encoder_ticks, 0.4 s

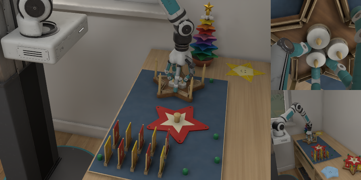R joints -27 53 93 1 34 -136, 564 256 805, -1 1 -100, -95 31 1, 39, tips 0 -27 147, 90 -29 145, 16 22 147, -16 22 147, -89 -29 145. Torso joints 725. Base. Camera 691 -1012 1561, -21 81 -54, 97 25 0
1745,2653,3106,2057,2433,499,39,0,-27,147,90,-29,145,16,22,147,-16,22,147,-89,-29,145,725,0,0,2048

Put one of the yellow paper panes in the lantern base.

1745,2645,3110,2057,2437,499,40,0,-27,147,94,-30,142,16,23,147,-17,23,147,-95,-31,142,725,0,0,2048
